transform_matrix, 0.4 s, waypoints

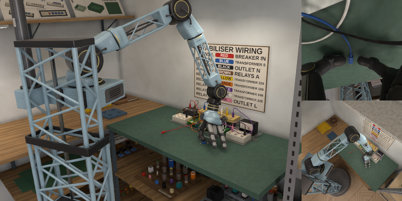R 473 -409 848, -31 12 -94, -65 -75 11, 25, tips 0 -25 158, 30 125 157, 0 23 160, -30 125 157. Camera -857 -792 1505, 85 45 -29, 45 -89 -5
matrix: 0.694 -0.652 -0.306 0.473 -0.650 -0.750 0.125 -0.409 -0.311 0.112 -0.944 0.848; gripper: 0.025; thumb: 0.000 -0.025 0.158; index: 0.030 0.125 0.157; middle: 0.000 0.023 0.160; ring: -0.030 0.125 0.157

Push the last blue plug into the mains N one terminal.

matrix: 0.701 -0.645 -0.304 0.473 -0.644 -0.756 0.120 -0.409 -0.307 0.111 -0.945 0.848; gripper: 0.016; thumb: 0.000 -0.020 0.158; index: 0.030 0.125 0.156; middle: 0.000 0.018 0.160
